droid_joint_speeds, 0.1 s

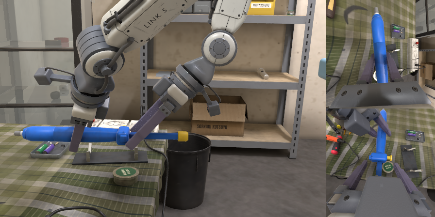R joints -20 46 118 24 -27 -9, 798 -46 542, 67 5 -74, 6 -100 -1, 80. L joints -11 67 63 52 31 159, 921 -42 533, 36 -49 -79, 6 -84 54, 31. Torso joints 387. Camera 696 609 780, 6 -96 -26, -100 -7 1

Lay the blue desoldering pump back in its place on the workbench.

[-0.18, -0.04, 0.57, -0.06, -0.71, 0.22, 0.00, 0.00, 0.00, 0.00, 0.00, 0.00, 0.00, 0.74, 0.000]
